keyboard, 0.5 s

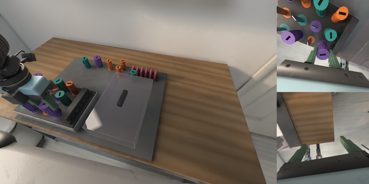R 330 140 136, 0 100 0, 98 0 -20, 110. L -304 328 197, 0 100 0, 100 0 -8, 36. Base. Head 11 52. Camera 1223, 0 79 61, 100 0 0

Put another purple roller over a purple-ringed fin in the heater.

L> f17 x36
